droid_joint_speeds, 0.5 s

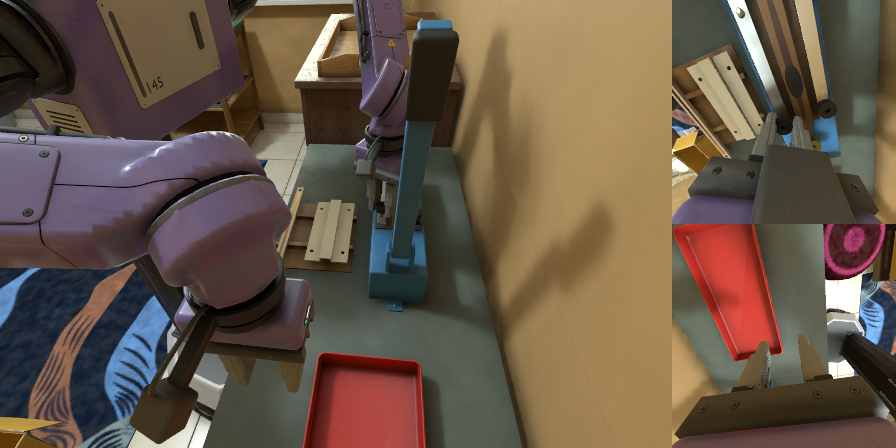R joints 123 64 48 105 -53 -90 -45, 487 -338 185, 0 0 -100, -96 -28 0, 40. L joints 119 4 40 93 -37 -56 151, 487 34 112, 0 0 -100, 97 -22 0, 24. Torso joints 773. Base. Camera 624 -451 524, -32 67 -67, 91 40 -4

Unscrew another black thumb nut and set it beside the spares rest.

[0.00, 0.00, 0.00, 0.00, 0.00, 0.00, 0.01, 0.58, 0.11, 0.26, 0.11, 0.33, -0.20, -0.08, -0.53, 0.80, -0.001, 0.000, 0.000, 0.000]
